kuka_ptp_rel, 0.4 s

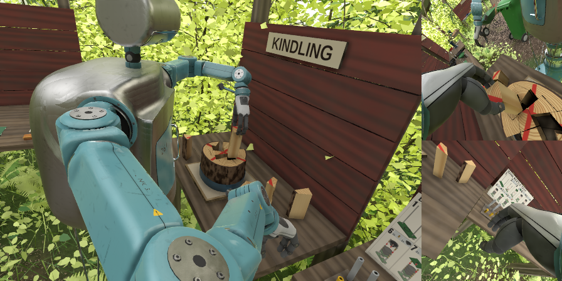R joints 91 56 -111 126 37 -55 71, 436 -189 977, 0 -2 -100, 95 32 0, 39, tips 15 20 125, 21 74 126, 4 73 125. L joints 94 83 -89 116 116 -67 -45, 359 310 1089, -7 3 -100, -28 96 5, 48, tips 15 -15 124, 21 -77 125, 4 -78 125. Torso joints 386. Base. Camera 252 -592 1487, 0 89 -46, 100 4 8

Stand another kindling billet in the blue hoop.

R: PTP_REL {A1 0.00, A2 0.00, A3 0.00, A4 0.05, A5 -0.03, A6 -0.05, A7 0.03}
R: GRIP(39.0)
L: PTP_REL {A1 0.33, A2 -7.77, A3 -0.31, A4 -6.68, A5 -0.22, A6 -6.29, A7 4.03}
L: GRIP(32.9)
